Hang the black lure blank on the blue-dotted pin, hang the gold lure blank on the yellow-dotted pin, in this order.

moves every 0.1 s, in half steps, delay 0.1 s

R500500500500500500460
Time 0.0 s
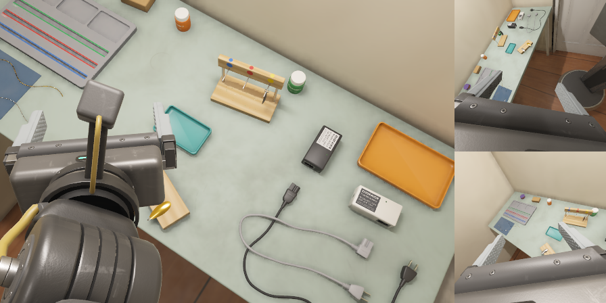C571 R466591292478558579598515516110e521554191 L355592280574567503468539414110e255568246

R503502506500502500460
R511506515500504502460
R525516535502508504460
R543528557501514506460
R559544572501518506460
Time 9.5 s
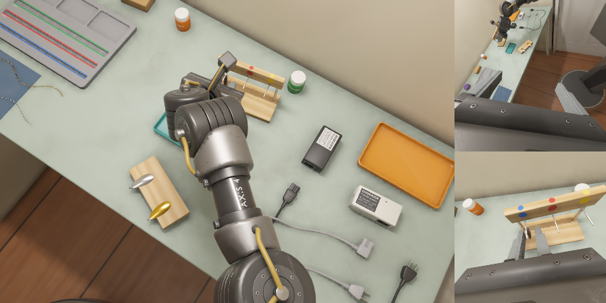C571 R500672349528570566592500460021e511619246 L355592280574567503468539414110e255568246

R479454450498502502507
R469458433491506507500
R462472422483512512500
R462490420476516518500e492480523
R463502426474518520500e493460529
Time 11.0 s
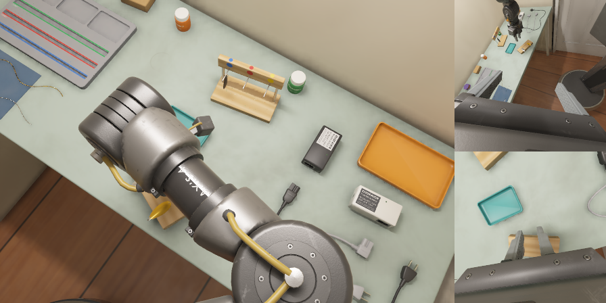C571 R478668300511598516571504430028e513590250 L355592280574567503468539414110e255568246

R463518430474518520500e503486494
R470530443480512514500e500492498
R478536460489506509500
R484536474496502504500
R492528483
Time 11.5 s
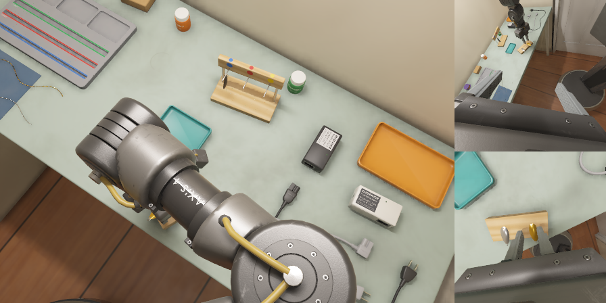C571 R470674286500600501563500423028e514587249 L355591280574567503468539414110e255568246

R497516492
hold
hold
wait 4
R500506500
R500512498
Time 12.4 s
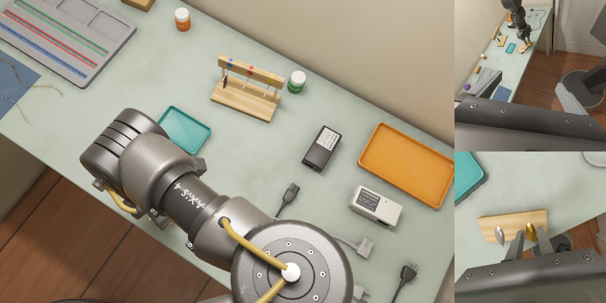C571 R470677284500600500563500422028e514589249 L355592280574567503468539414110e255568246

R500514498
R500512498
R500508500
R500506500
R500508500
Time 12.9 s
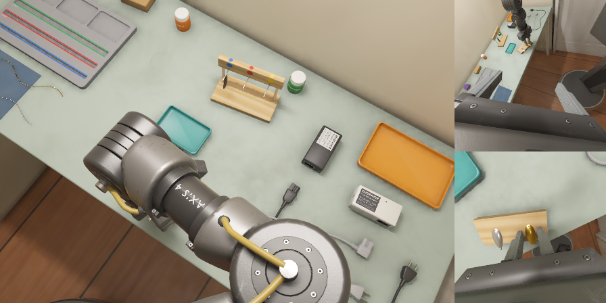C571 R470680284500600500563500422028e514590249 L355591280574567503468539414110e255568246

R500510500
R500510500500500500496
hold
hold
R500510500500500502496
hold
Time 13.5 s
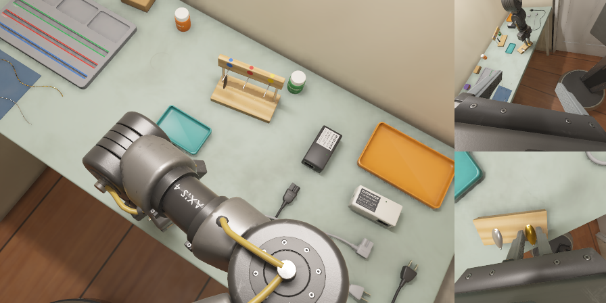C571 R470680284501600500563500422024e514590249 L355591279574567503468539414110e255568246

R500510500500500500496
hold
hold
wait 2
R500502500
R502490500
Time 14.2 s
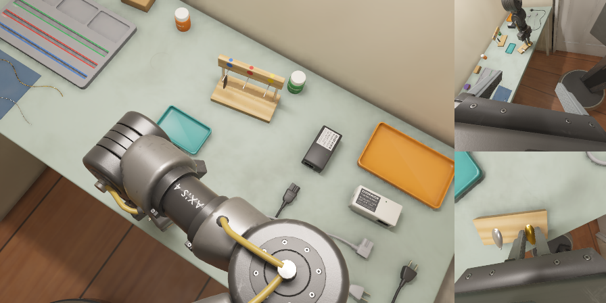C571 R470680284500600500563500422019e514590249 L355591279574567503468539414110e255568246

R502472502500502502500
R508454505498508504500e507478487
R521452512493520509500e512474481
R536460524490532517500e515482473
R551470535488542523500
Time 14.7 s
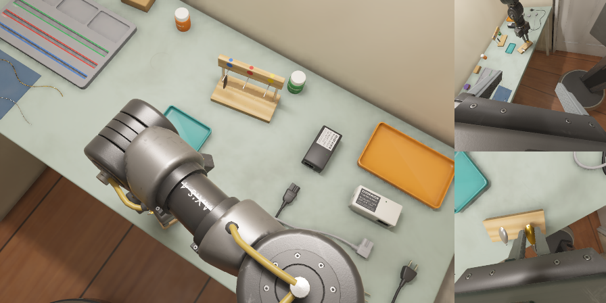C571 R471673285498600499559500419019e515587247 L355592280574567503468539414110e255568246

R558476540487548527500
R560476544489552529500
R558476546491552529500
R558478546495552530500
R560482548497552530500
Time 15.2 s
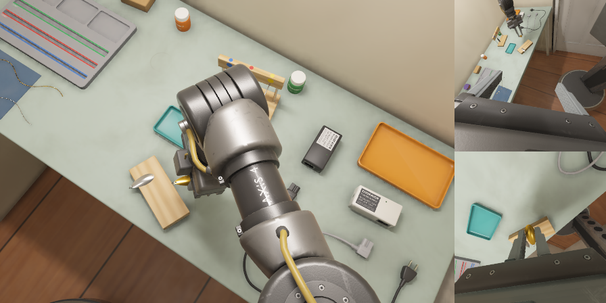C571 R486666296472596495520501402019e518587241 L355591280574567503468539414110e255568246

R561488548499552530500
R561492550501552530500
R561496550505552531500
R561498552509552531500
R563502553511552529500
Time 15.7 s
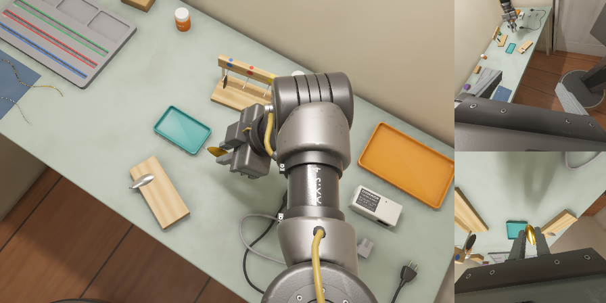C571 R500664308449585512477500403019e519589240 L355592280574567503468539414110e255568246

R565504555513552527500
R565508555516550526500
R563508553516550524500
R556508546514542521500
R546506541513534515500
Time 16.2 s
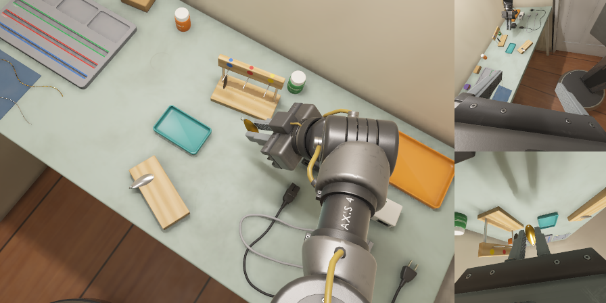C571 R515665320443570543440500420019e520593237 L355592280574567503468539414110e255568246

R532508537509520509500
R521508534506512505500
R511508531
R508506525
R505504515
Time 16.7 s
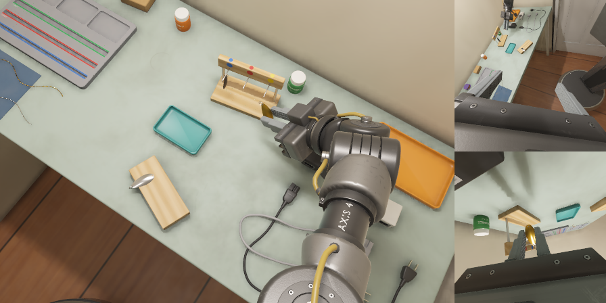C571 R521667329445564553430500428019e519597238 L355592280574567503468539414110e255568246

hold
hold
R500500500
hold
hold
hold
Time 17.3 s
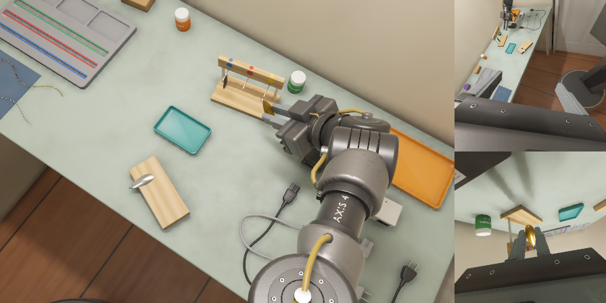C571 R522667330445564553430500428019e518599241 L355592280574567503468539414110e255568246

R502500502
R504500504
R503500508
R505500509
R503500508
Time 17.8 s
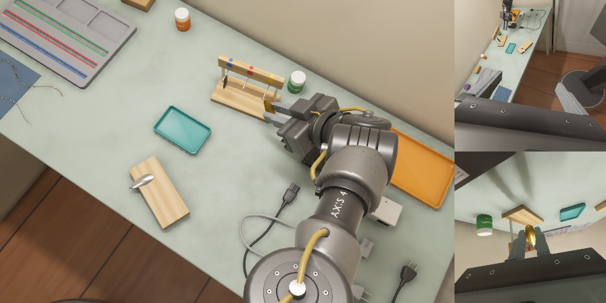C571 R523667331445564553430500429019e517599243 L355592280574567503468539414110e255568246

R505500509
R505500511
R507500515
R506502517
R506504517
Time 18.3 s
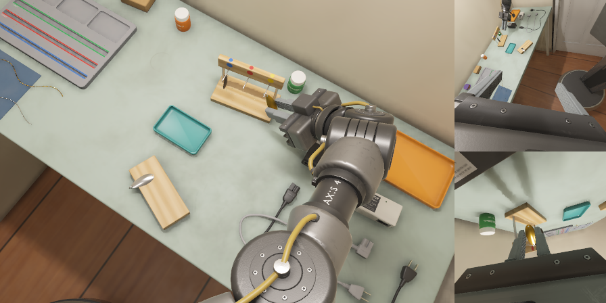C571 R524668333445564553430500428019e514600247 L355592280574567503468539414110e255568246

R505506513
R501508508
R498508504
R496506504
hold
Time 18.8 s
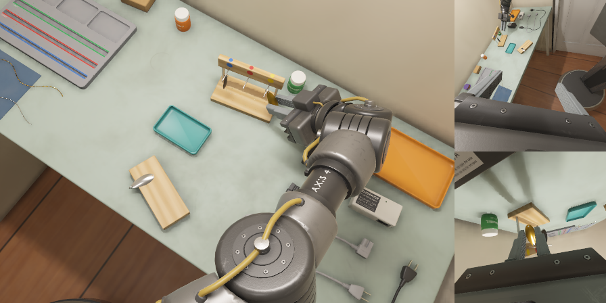C571 R524669336445564553430500428019e511603252 L355592280574567503468539414110e255568246

R498502502
hold
hold
hold
hold
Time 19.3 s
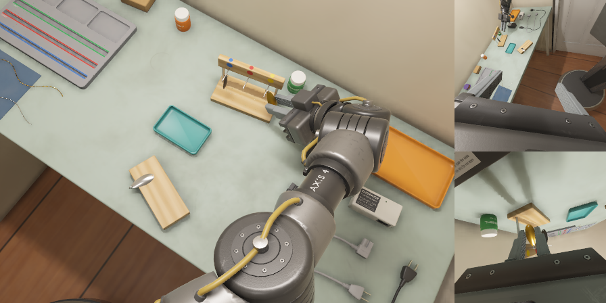C571 R524670336445564553430500428019e510604252 L355592280574567503468539414110e255568246

R500500500500500500510
R500498500500500500505
hold
hold
hold
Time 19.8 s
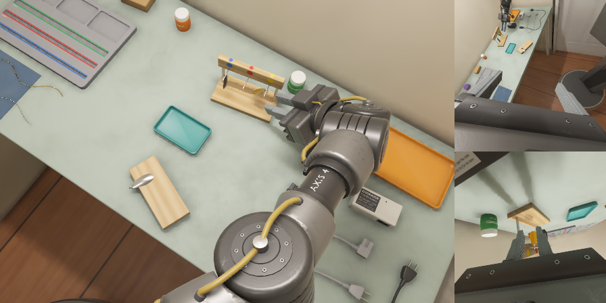C571 R524670336445564553430500428024e510604252 L355592280574567503468539414110e255568246

R505496494
R511490487
R524480476
R533472467
R536464457
